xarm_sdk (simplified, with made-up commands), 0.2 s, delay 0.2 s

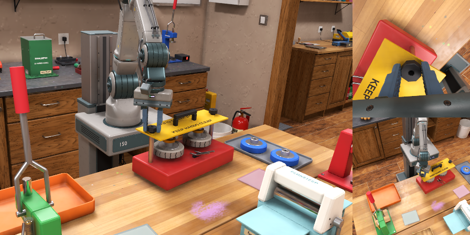R 449 -138 180, 1 0 -100, -72 -69 -1, 31. Base. Camera 1319 -788 599, -72 61 -33, 63 77 7
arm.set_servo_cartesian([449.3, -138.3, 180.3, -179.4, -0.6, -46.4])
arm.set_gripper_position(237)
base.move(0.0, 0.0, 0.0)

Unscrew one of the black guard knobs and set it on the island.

arm.set_servo_cartesian([448.2, -138.6, 180.3, -180.5, -0.4, 4.4])
arm.set_gripper_position(10)
base.move(0.1, 0.0, 0.0)
